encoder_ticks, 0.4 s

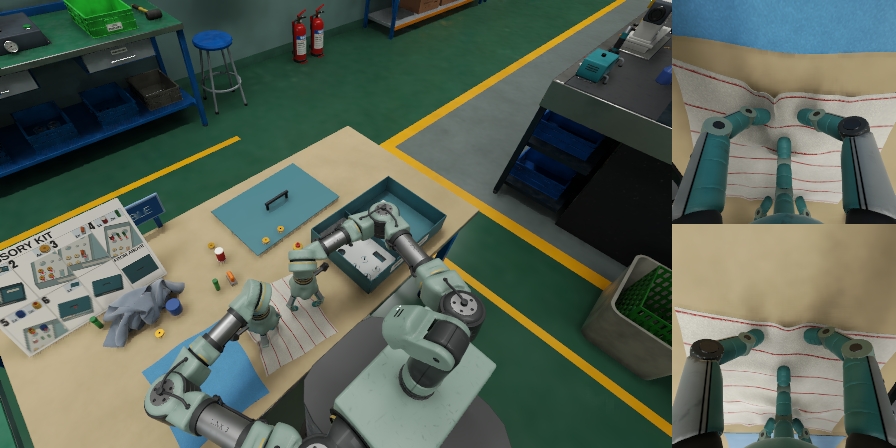R joints 81 26 -92 109 -133 105 80, 441 -74 15, 0 0 -100, -87 49 0, 53, tips 0 -34 147, 30 17 147, -31 17 147. L joints 72 27 -80 110 -146 120 70, 441 87 14, 0 0 -100, 86 50 0, 36, tips 0 26 146, 23 -13 145, -22 -13 145. Torso joints 300. Base. Camera 18 261 1062, 43 -47 -77, -69 -72 5
2973,2338,1002,3287,539,3247,2960,53,0,-34,147,30,17,147,-31,17,147,2865,2353,1143,3301,387,3417,2844,36,0,26,146,23,-13,145,-22,-13,145,300,0,0,2048

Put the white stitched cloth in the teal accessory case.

2967,2339,999,3288,533,3242,2963,53,0,-35,146,32,19,148,-28,17,147,2863,2353,1142,3298,387,3415,2843,22,0,33,145,-3,2,139,4,3,139,300,0,0,2048
